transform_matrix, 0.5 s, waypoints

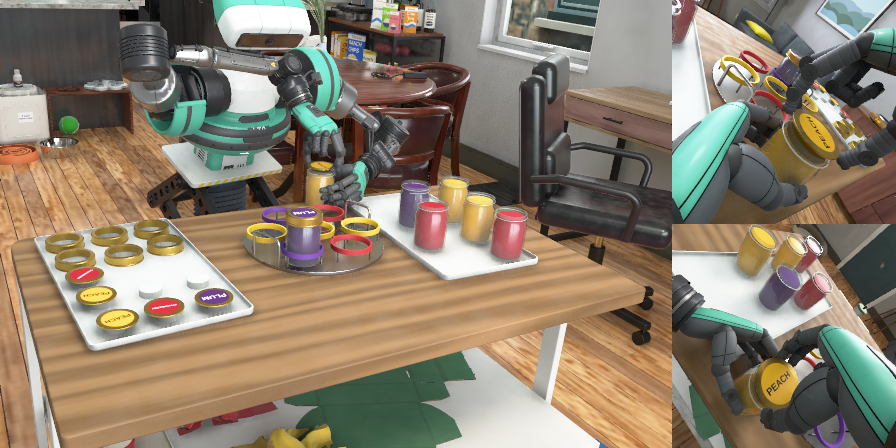R 421 -1 111, 1 -1 -100, 96 27 1, 60, tips 15 9 124, 24 84 125, 6 84 125, -10 41 64, -21 39 57. L 422 -1 53, -33 -91 -25, -94 34 -1, 59, tips 15 -9 125, 21 -83 125, 4 -84 125, -13 -84 122, -27 -78 109. Base. Camera 1612 -965 580, -71 60 -37, 63 77 6
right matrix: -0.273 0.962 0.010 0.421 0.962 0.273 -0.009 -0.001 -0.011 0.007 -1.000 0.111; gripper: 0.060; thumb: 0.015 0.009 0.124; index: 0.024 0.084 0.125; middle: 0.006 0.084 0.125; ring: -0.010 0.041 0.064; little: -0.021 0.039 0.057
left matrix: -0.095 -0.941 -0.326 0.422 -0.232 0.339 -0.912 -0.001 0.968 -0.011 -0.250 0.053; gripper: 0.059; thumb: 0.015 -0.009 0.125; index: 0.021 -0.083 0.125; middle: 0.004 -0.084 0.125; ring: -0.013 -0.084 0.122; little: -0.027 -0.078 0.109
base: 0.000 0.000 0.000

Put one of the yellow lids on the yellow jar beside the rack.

right matrix: -0.272 0.962 0.010 0.421 0.962 0.273 -0.009 -0.001 -0.011 0.007 -1.000 0.103; gripper: 0.062; thumb: 0.015 0.007 0.124; index: 0.024 0.086 0.125; middle: 0.006 0.086 0.125
left matrix: -0.087 -0.942 -0.326 0.422 -0.228 0.337 -0.914 0.000 0.970 -0.005 -0.244 0.052; gripper: 0.044; thumb: 0.017 -0.051 0.115; index: 0.020 -0.060 0.122; middle: 0.005 -0.070 0.123; ring: -0.012 -0.079 0.121; little: -0.030 -0.078 0.109
